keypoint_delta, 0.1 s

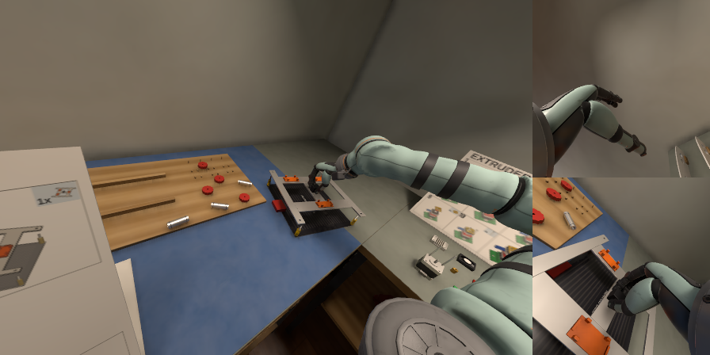R 228 303 431, 0 100 1, -37 -1 93, 12, tips 13 26 104, 19 51 106, 5 50 105. L -573 21 -82, -55 71 44, 54 70 -45, 79, tips 12 7 104, 18 -85 106, 3 -85 105. Base. Head -42 20. Camera 376, 14 57 81, 97 -23 0

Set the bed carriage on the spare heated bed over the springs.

R501505498496500516504499494t501511497i499493498m500495498 L500500500503503497498497501t500500500i500500500m500501500 B500500500
